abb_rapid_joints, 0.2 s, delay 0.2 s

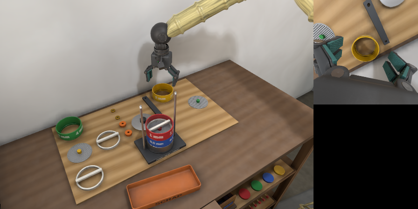R joints 123 36 38 88 121 62 -66, 834 -299 117, 0 0 -100, 99 15 0, 112. Torso joints 597. Base. Camera 424 496 748, 37 -66 -65, -88 -47 -3
MoveAbsJ [122.6,35.7,37.6,88.4,120.9,62.5,-65.9], vmax, fine, tool0;
g_MoveTo 112.0;
Set_torso [596.8];
Set_base [0.0,0.0,0.0];

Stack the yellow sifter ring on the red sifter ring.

MoveAbsJ [118.4,36.5,37.7,86.5,118.7,60.0,-72.1], vmax, fine, tool0;
Set_base [0.1,0.0,0.0];
